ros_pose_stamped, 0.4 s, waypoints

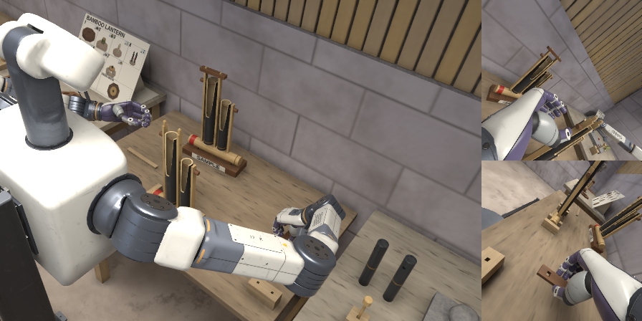R 563 -285 106, 0 -1 -100, 4 100 -1, 17, tips 16 30 125, 21 62 125, 3 62 125, -13 72 122, -28 74 109. L 476 247 335, -2 -100 -4, -100 2 1, 30, tips 15 -24 125, 21 -69 125, 3 -69 125, -12 -69 122, -28 -72 110. Base. Camera -249 -607 1133, 64 41 -65, 61 -79 10
right_pose: {position: {x: 0.5633, y: -0.2846, z: 0.1064}, orientation: {x: -0.019, y: -1.000, z: 0.003, w: 0.002}}
right_gripper: {position: 0.0173}
right_thumb: {thumb_x: 0.0159, thumb_y: 0.0299, thumb_z: 0.1245}
right_index: {index_x: 0.0208, index_y: 0.0625, index_z: 0.1252}
right_middle: {middle_x: 0.0031, middle_y: 0.0618, middle_z: 0.1246}
right_ring: {ring_x: -0.0125, ring_y: 0.0715, ring_z: 0.1221}
right_little: {little_x: -0.0278, little_y: 0.0741, little_z: 0.1092}
left_pose: {position: {x: 0.4760, y: 0.2470, z: 0.3346}, orientation: {x: 0.507, y: -0.511, z: 0.485, w: 0.497}}
left_gripper: {position: 0.0296}
left_thumb: {thumb_x: 0.0147, thumb_y: -0.0243, thumb_z: 0.1246}
left_index: {index_x: 0.0214, index_y: -0.0685, index_z: 0.1250}
left_middle: {middle_x: 0.0034, middle_y: -0.0694, middle_z: 0.1253}
left_ring: {ring_x: -0.0123, ring_y: -0.0691, ring_z: 0.1219}
left_little: {little_x: -0.0280, little_y: -0.0716, little_z: 0.1096}
base: {forward: 0.0000, left: 0.0000, turn_left: 0.000}

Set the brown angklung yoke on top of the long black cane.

right_pose: {position: {x: 0.5386, y: -0.1729, z: 0.2141}, orientation: {x: -0.221, y: -0.975, z: -0.001, w: 0.001}}
right_gripper: {position: 0.0027}
right_thumb: {thumb_x: 0.0161, thumb_y: 0.0416, thumb_z: 0.1216}
right_index: {index_x: 0.0204, index_y: 0.0562, index_z: 0.1235}
right_middle: {middle_x: 0.0035, middle_y: 0.0568, middle_z: 0.1224}
right_little: {little_x: -0.0277, little_y: 0.0743, little_z: 0.1092}
left_pose: {position: {x: 0.4759, y: 0.2475, z: 0.3345}, orientation: {x: 0.507, y: -0.511, z: 0.485, w: 0.497}}
left_gripper: {position: 0.0300}
left_thumb: {thumb_x: 0.0149, thumb_y: -0.0250, thumb_z: 0.1242}
left_index: {index_x: 0.0214, index_y: -0.0686, index_z: 0.1250}
left_middle: {middle_x: 0.0034, middle_y: -0.0693, middle_z: 0.1253}
left_ring: {ring_x: -0.0124, ring_y: -0.0696, ring_z: 0.1220}
left_little: {little_x: -0.0280, little_y: -0.0721, little_z: 0.1095}
base: {forward: 0.0000, left: -0.0001, turn_left: 0.000}
